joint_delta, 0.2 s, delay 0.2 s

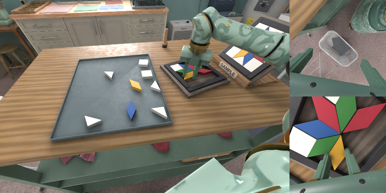R joints 85 74 -69 103 -134 121 35, 459 -424 962, 0 -1 -100, -75 -67 1, 32. L joints 155 81 -115 139 164 -129 -149, 300 317 1081, 1 0 -100, -97 -26 -1, 110. Torso joints 277. Base. Head -28 48. Camera 161 -37 1310, 59 -32 -74, -47 -88 0

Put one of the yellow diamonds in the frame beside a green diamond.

R498501500499501497500515 L500499500500500501500500 B500500500
